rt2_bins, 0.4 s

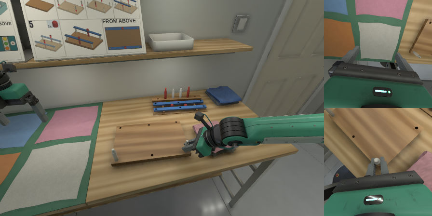R 481 -152 53, 36 52 -77, 83 -55 1, 14. L 528 403 221, 0 0 -100, 1 -100 0, 110. Base. Head -7 38. Camera 140 -9 532, 78 -9 -61, -12 -99 0

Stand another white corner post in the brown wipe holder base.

0 124 129 128 128 128 128 254 128 128 128 128 128 128 0 128 128 128 128 128
